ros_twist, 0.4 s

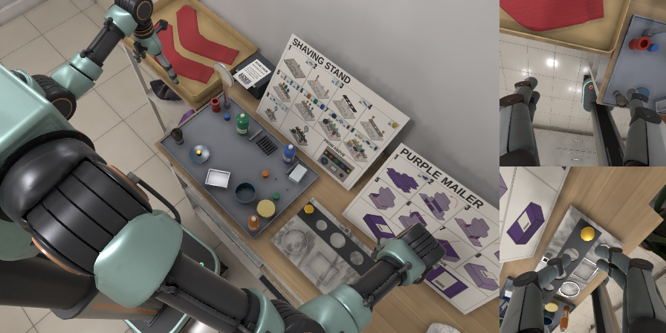R 386 -612 151, 0 -1 -100, -88 -48 0, 36, tips 0 -26 145, 12 25 145, -12 28 147. L 491 230 189, 0 0 -100, 0 -100 0, 126, tips 0 75 145, 12 -74 147, -12 -74 147. Base. Camera 94 -440 1032, 33 25 -91, 61 -79 0

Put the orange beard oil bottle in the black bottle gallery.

right_twist: {linear: {x: -0.055, y: 0.249, z: 0.050}, angular: {x: -0.01, y: 0.02, z: 0.33}}
right_gripper: {position: 0.039}
right_thumb: {thumb_x: 0.000, thumb_y: 0.000, thumb_z: 0.000}
right_index: {index_x: 0.000, index_y: 0.001, index_z: 0.002}
right_middle: {middle_x: 0.000, middle_y: 0.000, middle_z: 0.000}
left_twist: {linear: {x: 0.000, y: 0.000, z: 0.000}, angular: {x: 0.00, y: 0.00, z: 0.00}}
left_gripper: {position: 0.126}
left_thumb: {thumb_x: 0.000, thumb_y: 0.000, thumb_z: 0.000}
left_index: {index_x: 0.000, index_y: 0.000, index_z: 0.000}
left_middle: {middle_x: 0.000, middle_y: 0.000, middle_z: 0.000}
cmd_vel: {linear: {x: 0.000, y: 0.000}, angular: {z: 0.000}}
